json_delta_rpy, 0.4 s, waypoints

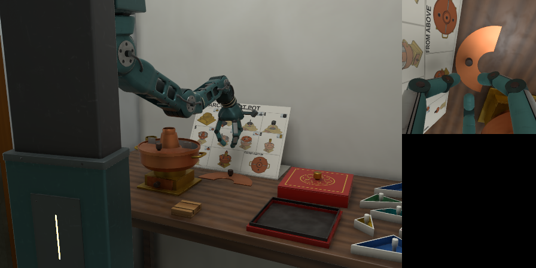R 691 -170 142, 0 0 -100, -88 47 0, 33, tips 0 -25 152, 21 12 152, -22 12 152. Base. Camera -832 -505 542, 93 28 -23, 29 -96 0

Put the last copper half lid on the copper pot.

{"arm": {"position": {"x": -0.5, "y": -0.8, "z": -71.9}, "thumb": {"thumb_x": 0.0, "thumb_y": 0.6, "thumb_z": -0.1}, "index": {"index_x": 0.0, "index_y": 0.2, "index_z": 0.0}, "middle": {"middle_x": 0.0, "middle_y": 0.3, "middle_z": 0.0}}, "base": {"forward": -0.1, "left": 0.0, "turn_left": 0.0}}
